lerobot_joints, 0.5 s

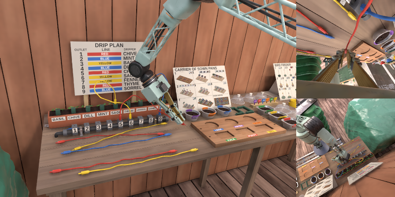R joints 64 64 81 -20 74 12, 243 -684 88, -55 39 -74, -79 -51 32, 11. Torso joints 266. Base. Camera 774 166 602, -35 -85 -38, -93 36 6
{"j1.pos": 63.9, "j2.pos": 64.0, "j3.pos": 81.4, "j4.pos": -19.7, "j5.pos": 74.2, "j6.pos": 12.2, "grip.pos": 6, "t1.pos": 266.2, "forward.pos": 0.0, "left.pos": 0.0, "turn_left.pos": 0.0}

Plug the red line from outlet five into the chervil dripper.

{"j1.pos": 57.2, "j2.pos": 61.1, "j3.pos": 88.0, "j4.pos": -36.4, "j5.pos": 68.0, "j6.pos": 34.0, "grip.pos": 0, "t1.pos": 266.2, "forward.pos": 0.1, "left.pos": 0.1, "turn_left.pos": 0.0}
